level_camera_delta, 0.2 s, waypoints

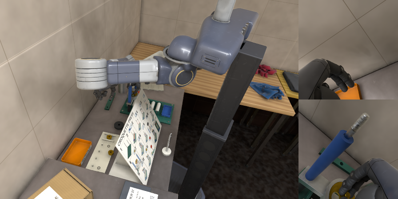R -20 825 1071, -5 100 3, -98 -5 17, 1, tips 15 38 124, 24 52 125, 5 56 125, -10 43 56, -22 41 51. L -151 665 803, 0 100 -1, 100 0 -2, 32, tips 15 -23 124, 23 -70 125, 6 -70 125, -10 -40 66, -21 -39 59. Base. Camera 1744, 7 63 77, 99 -10 0

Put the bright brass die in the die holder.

R501511500499501501499t500510497i498495498m500493497r500499500l501499501 L500500499500500500499t500499500i500499499r500500500l500500500 B500500500
